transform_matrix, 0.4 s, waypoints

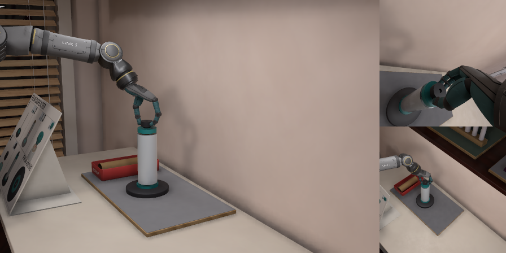R 655 -19 984, 0 0 -100, 69 -73 0, 27, tips 9 19 104, 19 59 105, 3 58 105. Base. Camera 148 -1105 1241, 50 84 -22, 86 -51 1
matrix: 0.727 0.687 -0.001 0.655 0.687 -0.727 -0.001 -0.019 -0.002 0.001 -1.000 0.984; gripper: 0.027; thumb: 0.009 0.019 0.104; index: 0.019 0.059 0.105; middle: 0.003 0.058 0.105
base: 0.000 0.000 0.000

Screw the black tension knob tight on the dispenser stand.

matrix: 0.733 0.680 -0.003 0.655 0.680 -0.733 -0.004 -0.019 -0.005 0.001 -1.000 0.983; gripper: 0.031; thumb: 0.009 0.016 0.104; index: 0.019 0.061 0.105; middle: 0.003 0.061 0.105
